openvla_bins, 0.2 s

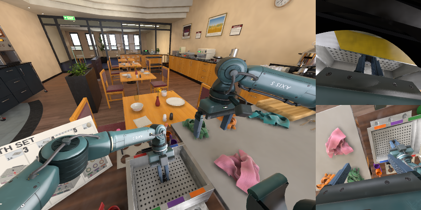R 190 89 379, 1 88 48, -95 16 -27, 110. L 28 321 465, 15 99 2, 95 -14 27, 17. Base. Camera 583, 0 -87 -49

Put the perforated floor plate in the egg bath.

128 128 128 128 128 128 255 128 130 129 128 128 128 82 128 128 128
